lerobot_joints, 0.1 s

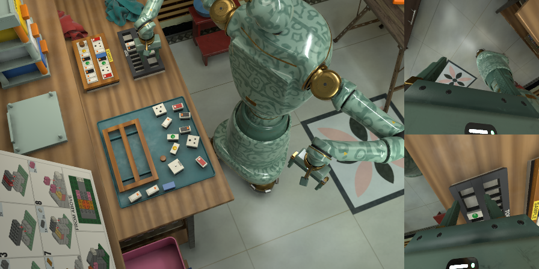R joints 70 105 -84 123 -119 79 -63, 296 -493 853, 0 -1 -100, 86 -50 0, 57. L joints 63 93 -43 135 138 -118 83, 329 379 987, 0 0 -100, 0 -100 0, 110. Torso joints 271. Base. Camera 929 444 2214, -34 -32 -89, -70 72 1
{"right_j1.pos": 70.5, "right_j2.pos": 105.4, "right_j3.pos": -84.3, "right_j4.pos": 122.9, "right_j5.pos": -119.3, "right_j6.pos": 78.6, "right_j7.pos": -62.6, "right_grip.pos": 52, "left_j1.pos": 62.7, "left_j2.pos": 92.6, "left_j3.pos": -42.8, "left_j4.pos": 135.0, "left_j5.pos": 137.7, "left_j6.pos": -117.8, "left_j7.pos": 83.2, "left_grip.pos": 100, "t1.pos": 271.2, "forward.pos": 0.0, "left.pos": 0.0, "turn_left.pos": 0.0}

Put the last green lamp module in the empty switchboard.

{"right_j1.pos": 70.0, "right_j2.pos": 97.0, "right_j3.pos": -80.8, "right_j4.pos": 126.6, "right_j5.pos": -124.6, "right_j6.pos": 84.2, "right_j7.pos": -50.3, "right_grip.pos": 52, "left_j1.pos": 62.7, "left_j2.pos": 92.6, "left_j3.pos": -42.8, "left_j4.pos": 134.9, "left_j5.pos": 137.7, "left_j6.pos": -117.8, "left_j7.pos": 83.1, "left_grip.pos": 100, "t1.pos": 271.2, "forward.pos": -0.1, "left.pos": -0.1, "turn_left.pos": 0.0}
